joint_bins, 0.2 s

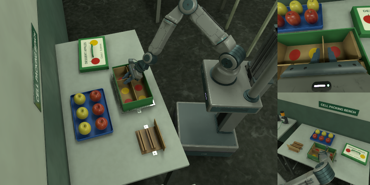R joints 40 56 48 114 29 -22 108, 670 29 55, 68 22 -70, 31 -95 0, 26. Torso joints 534. Base. Camera 554 883 1205, 2 -55 -83, -100 -4 0

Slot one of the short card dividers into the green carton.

128 128 128 128 128 128 128 61 128 128 128 128
